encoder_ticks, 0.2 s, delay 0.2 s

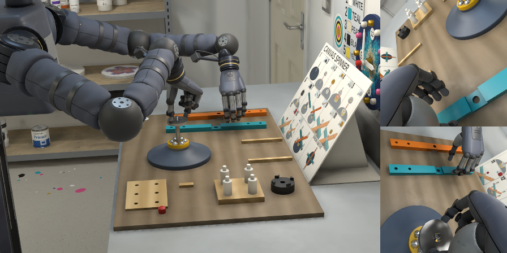R joints 68 40 -69 119 68 -74 31, 450 -55 984, -15 -1 -99, 69 72 -11, 28, tips 15 17 125, 15 76 125, 6 45 62, -10 43 56, -22 42 51. L joints 64 30 -61 66 96 -76 -67, 607 140 907, 4 0 -100, 4 100 0, 40, tips 15 -19 124, 21 -74 126, 4 -74 125, -12 -75 122, -27 -77 109. Torso joints 709. Base. Camera 408 -1687 1569, 4 93 -35, 100 -6 -4
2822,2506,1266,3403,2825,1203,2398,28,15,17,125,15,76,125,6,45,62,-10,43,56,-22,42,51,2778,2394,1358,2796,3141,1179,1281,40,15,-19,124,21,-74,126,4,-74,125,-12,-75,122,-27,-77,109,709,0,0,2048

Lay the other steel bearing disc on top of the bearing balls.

2777,2508,1244,3393,2776,1241,2388,13,17,35,121,17,61,122,6,44,62,-10,43,56,-21,41,51,2778,2393,1358,2796,3140,1179,1281,40,15,-19,124,21,-75,126,4,-75,125,-12,-75,122,-27,-77,109,709,0,0,2048
